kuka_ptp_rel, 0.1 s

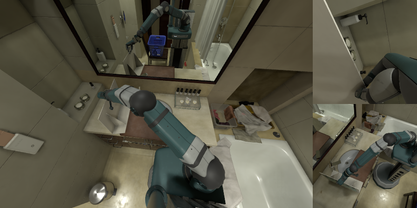R joints -58 58 70 -3 -41, 486 656 1091, 54 12 -83, 1 99 15, 0, tips 15 37 124, 17 49 125, 7 44 64. Torso joints 815. Base. Head 8 55. Camera 12 184 1756, 57 8 -82, 14 -99 0

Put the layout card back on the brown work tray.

PTP_REL {A1 -0.54, A2 -1.78, A3 1.35, A4 1.04, A5 1.90}
